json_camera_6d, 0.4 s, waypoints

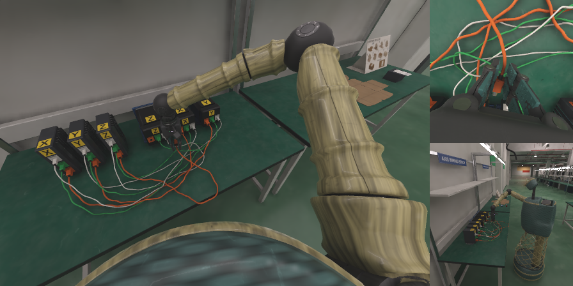R -190 7 770, 0 66 75, -97 18 -16, 18. Base. Head -8 47. Camera 678, 0 -68 -73
{"arm": {"position": [-0.190, 0.007, 0.770], "rotation": [0.238, 0.726, -0.645, -0.971, 0.178, -0.158], "gripper": 0.018}, "base": [0.000, 0.000, 0.000], "head": [-0.138, 0.818]}

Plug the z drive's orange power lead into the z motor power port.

{"arm": {"position": [-0.307, 0.017, 0.782], "rotation": [0.468, 0.667, -0.580, -0.884, 0.341, -0.320], "gripper": 0.010}, "base": [0.000, 0.000, 0.000], "head": [-0.138, 0.818]}
